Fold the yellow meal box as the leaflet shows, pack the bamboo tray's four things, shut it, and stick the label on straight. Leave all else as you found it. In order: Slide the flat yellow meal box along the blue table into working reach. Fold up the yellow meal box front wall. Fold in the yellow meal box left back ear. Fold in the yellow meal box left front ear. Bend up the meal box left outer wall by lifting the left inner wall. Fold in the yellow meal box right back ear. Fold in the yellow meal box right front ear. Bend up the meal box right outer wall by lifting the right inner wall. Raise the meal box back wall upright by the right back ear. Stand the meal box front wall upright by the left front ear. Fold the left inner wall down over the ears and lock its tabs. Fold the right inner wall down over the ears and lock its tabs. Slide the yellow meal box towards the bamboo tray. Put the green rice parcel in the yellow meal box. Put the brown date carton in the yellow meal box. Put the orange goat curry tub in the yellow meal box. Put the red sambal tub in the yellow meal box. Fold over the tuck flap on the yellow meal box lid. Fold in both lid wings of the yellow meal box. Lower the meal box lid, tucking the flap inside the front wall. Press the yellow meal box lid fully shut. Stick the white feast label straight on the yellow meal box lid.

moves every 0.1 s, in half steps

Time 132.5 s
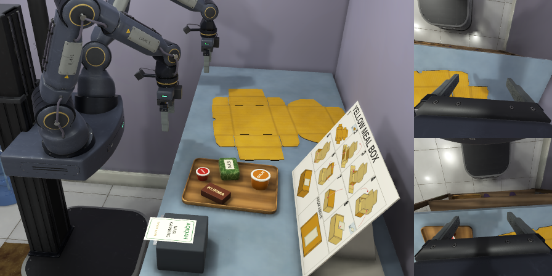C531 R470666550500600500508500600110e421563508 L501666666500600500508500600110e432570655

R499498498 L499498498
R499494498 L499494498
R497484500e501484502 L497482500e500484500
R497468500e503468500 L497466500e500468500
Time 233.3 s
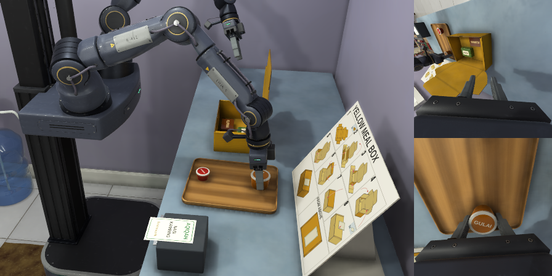C531 R542690502513599498516500599058e481584537 L530642630523577441527554580035e455548674

hold
hold
hold
R497454500
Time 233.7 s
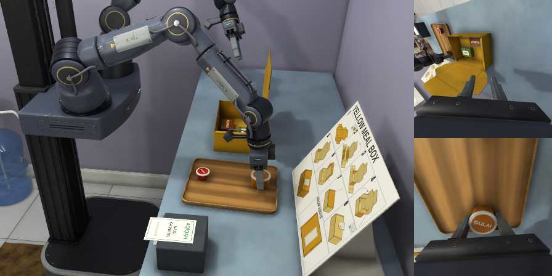C531 R542689502513599498516500599058e482584537 L530642630523577441527554580035e455548674

R496412501
R489394515499494498500e471434521
R478410531500486500500e466436529
R463440555500482500500
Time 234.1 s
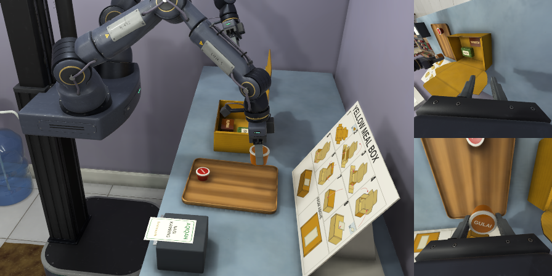C531 R540670506514599498511500599058e475570541 L530642630523577441527554580035e455548674

R452470578500482500500
R452488591500484500500
R457494595500484500500
R466494600501482502500e472478554
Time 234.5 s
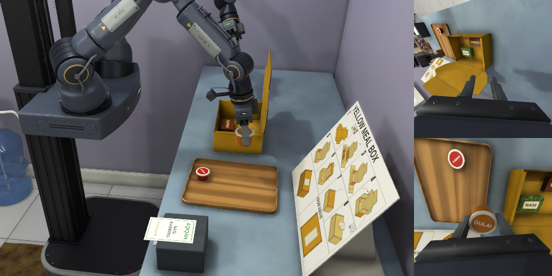C531 R530666528514599500496500600058e466559551 L530642630523577441527554580035e455548674

R477490599501482502500e475488555
R487488603500482500500
R495484604500484500500
R504480605500484500500
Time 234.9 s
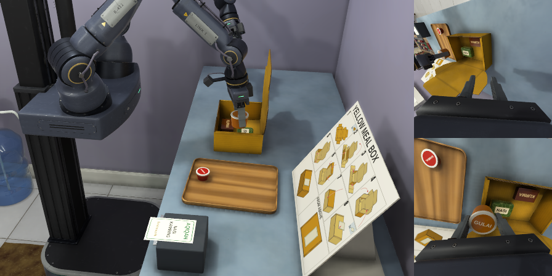C531 R528663551514599502483500599058e461556563 L530642630523577441527554580035e455548674

R510482603500482500500
R513484601501482502500e491516546
R517488600503482500500e496524547
R523496599502484499500e505532541
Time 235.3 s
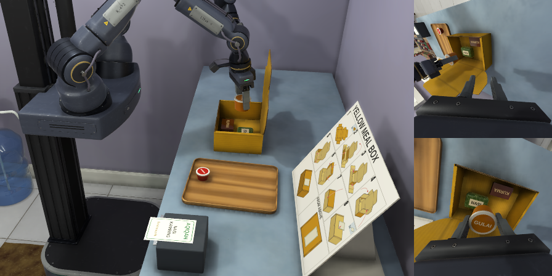C531 R532661574513599504470500595058e458559573 L530642630523577441527554580035e455548674

R526508595500484500500
R521536578500482500500
R517558559502484499500
R511542529502492499500
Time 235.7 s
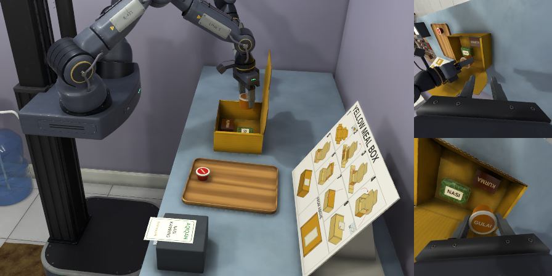C531 R537670590512599505459500591058e462570580 L530642630523577441527554580035e455548674

R501512509502496499500
R497498500
hold
hold
hold
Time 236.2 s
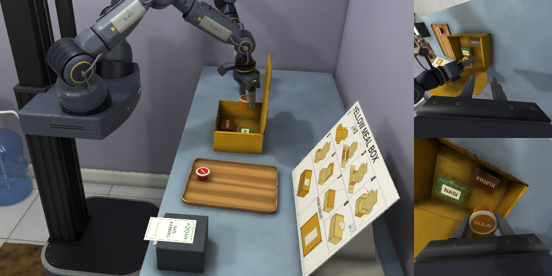C531 R537670590512599506458500591058e463571580 L530642630523577441527554580035e455548674

R498532497
R496566498
R497580500
R500570500e520550511
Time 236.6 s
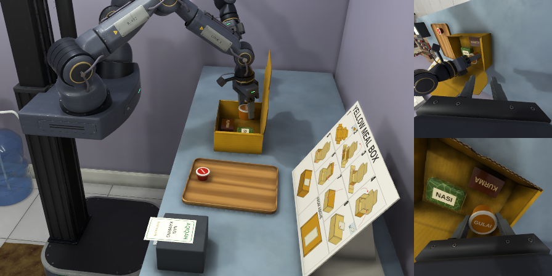C531 R537680590512599506458500591058e467578581 L530642630523577441527554580035e455548674

R498550497e510536510
R496530498500502500513e510524503
R497510500
hold
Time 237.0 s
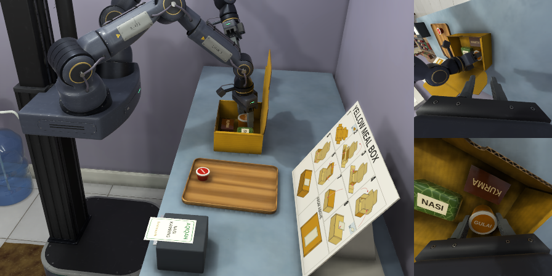C531 R537690590512599506459500591066e469583582 L530642630523577441527554580035e455548674

hold
R499492498
R499458498
R498422497
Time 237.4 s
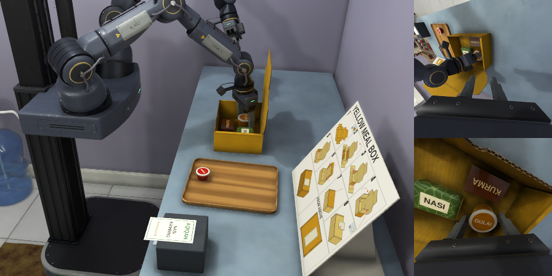C531 R537687590512599506459500591071e468581582 L530642630523577441527554580035e455548674

R496406498
R494408492500500500497
R483420466498500501500
R467436433e474442474
